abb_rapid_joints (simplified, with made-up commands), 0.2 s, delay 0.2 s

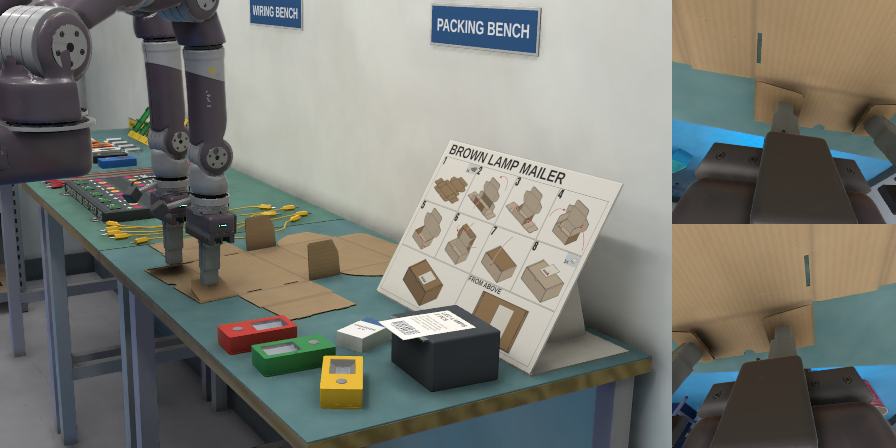R joints -22 55 30 91 29 4 -7, 374 -57 30, -2 3 -100, -1 -100 -3, 0. L joints -17 50 38 89 26 4 -9, 374 87 32, -2 -2 -100, 0 -100 2, 0. Torso joints 831. Base. Camera -366 -1501 546, 56 79 -25, 82 -57 0
T_ROB_R: MoveAbsJ [-21.6,55.3,30.4,91.3,28.8,4.1,-6.6], v10, fine, tool0;
T_ROB_R: g_MoveTo 0.0;
T_ROB_L: MoveAbsJ [-17.1,50.5,38.0,88.7,25.5,3.8,-8.6], v10, fine, tool0;
T_ROB_L: g_MoveTo 0.0;
Set_torso [831.3];
Set_base [0.0,0.0,0.0];

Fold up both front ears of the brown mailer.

T_ROB_R: MoveAbsJ [-20.1,46.9,25.7,101.9,20.3,6.4,-11.0], v300, fine, tool0;
T_ROB_L: MoveAbsJ [-15.9,45.0,28.8,102.0,20.9,5.0,-16.2], v300, fine, tool0;
Set_torso [828.9];
Set_base [0.1,-0.1,0.0];
